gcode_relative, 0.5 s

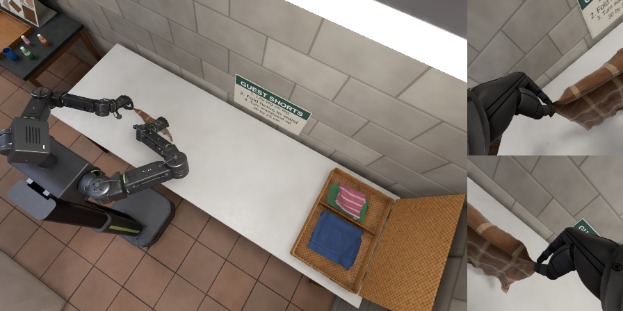R 512 -98 271, 20 3 -98, 98 0 20, 2, tips 13 22 104, 16 34 102, 5 38 53, -8 36 47, -18 35 43. L 512 129 273, 21 -4 -98, -98 0 -21, 0, tips 14 -28 105, 15 -40 104, 5 -38 53, -9 -36 47, -18 -35 42. Base. Camera 147 -751 1583, 30 16 -94, 53 -85 3

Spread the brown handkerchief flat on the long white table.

T1 G91 G1 X32.9 Y-0.4 Z-1.7 A0.0 B0.0 C0.0 S0.0
T2 G91 G1 X33.2 Y0.7 Z-1.7 A0.0 B0.0 C0.0 S0.2
